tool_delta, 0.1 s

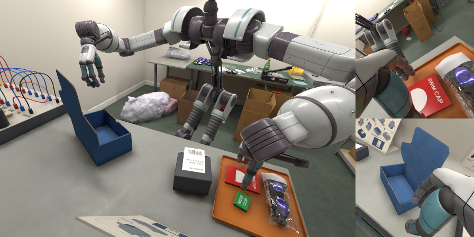R -361 286 768, 26 97 -3, -8 -1 -100, 40, tips 22 28 154, 29 88 155, 6 88 155. L 284 447 407, 0 100 0, -33 0 -95, 104, tips 21 4 153, 30 -120 155, 5 -120 155. Base. Camera 491, 5 51 86, 100 -9 0

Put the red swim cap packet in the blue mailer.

R500500500500500500501t500500500 L501500515500500501499t500499500i500501500m500501500 B500500500
